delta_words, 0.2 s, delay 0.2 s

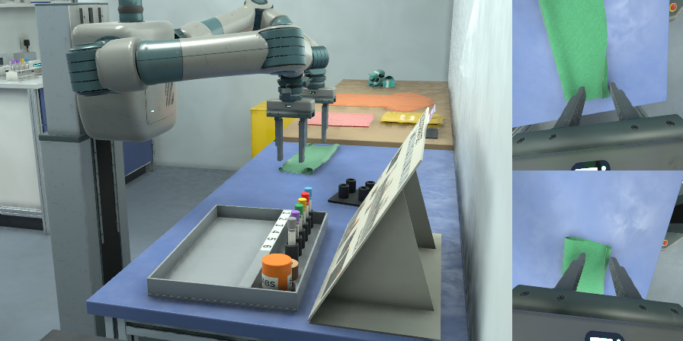R 93 435 1688, 0 100 0, -94 1 33, 52. L 183 437 1939, 0 100 0, -94 0 33, 52. Base. Camera 472, 0 27 96, 100 1 0

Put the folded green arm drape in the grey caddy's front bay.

R right 2 down 24 away 1 tipaway 0 L right 2 down 23 near 1 tipaway 0 B500500500
